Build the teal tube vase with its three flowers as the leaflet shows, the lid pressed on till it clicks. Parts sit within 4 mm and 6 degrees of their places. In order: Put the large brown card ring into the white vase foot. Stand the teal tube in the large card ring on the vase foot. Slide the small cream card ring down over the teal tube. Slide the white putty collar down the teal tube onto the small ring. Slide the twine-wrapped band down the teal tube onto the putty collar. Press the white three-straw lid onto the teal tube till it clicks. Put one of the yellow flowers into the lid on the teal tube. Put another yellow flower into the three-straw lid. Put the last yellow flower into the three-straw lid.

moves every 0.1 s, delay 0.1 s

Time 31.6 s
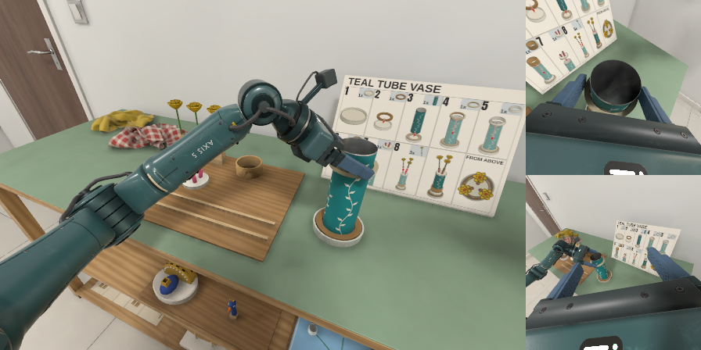C534 R594488283475528592596496528110e632534197 L546560343585552509509502400088e438568316 E514534

L500554500
L500554499
L500551499
L499541500
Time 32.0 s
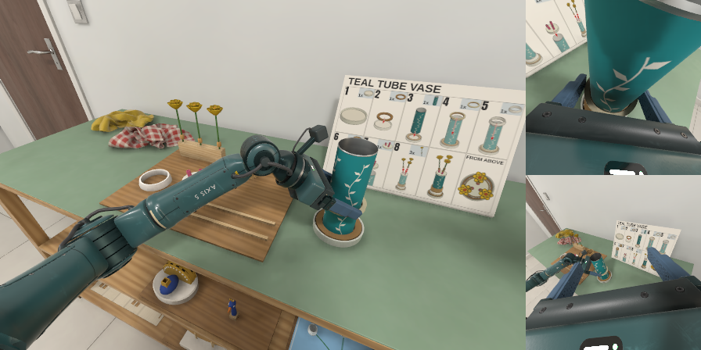C534 R594488283475528592596496528110e632534197 L546583343585552509509502400088e434580310 E514534

L499531500
L500521500
L500515500
L500507500
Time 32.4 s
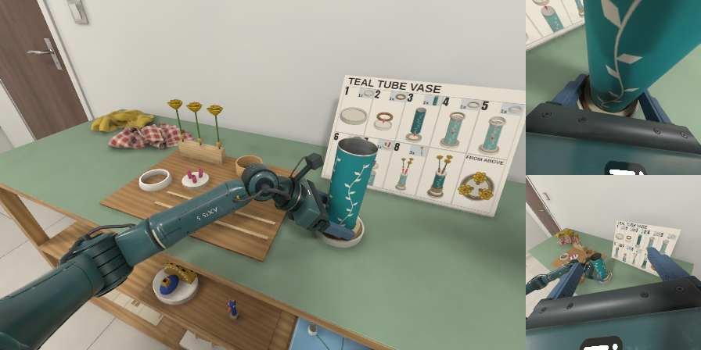C534 R594488283475528592596496528110e632534197 L546593343585552509509502400088e434584308 E514534

hold
hold
L500500500500500500500
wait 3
L500500500500500500514
